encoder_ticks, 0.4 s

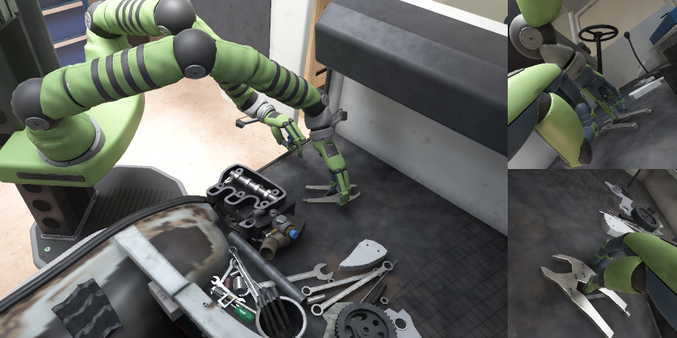R joints -9 67 2 68 109 -61 -61, 789 -172 27, 3 2 -100, 42 -91 0, 41, tips 18 54 145, 23 110 144, 6 110 144. L joints -47 81 -47 107 -14 -84 29, 696 -82 65, 57 -51 -64, -45 46 -77, 0, tips 22 -47 91, 15 -41 144, 6 -33 81. Torso joints 326. Camera 612 -1008 868, -4 73 -69, 100 6 1
1944,2805,2073,2826,3285,1350,1356,41,18,54,145,23,110,144,6,110,144,1511,2973,1516,3260,1894,1087,2374,0,22,-47,91,15,-41,144,6,-33,81,326

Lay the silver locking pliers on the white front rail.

1946,2817,2071,2823,3279,1357,1366,41,18,53,145,23,111,144,6,110,144,1511,2973,1516,3260,1894,1087,2374,0,22,-47,91,15,-42,144,6,-33,81,326
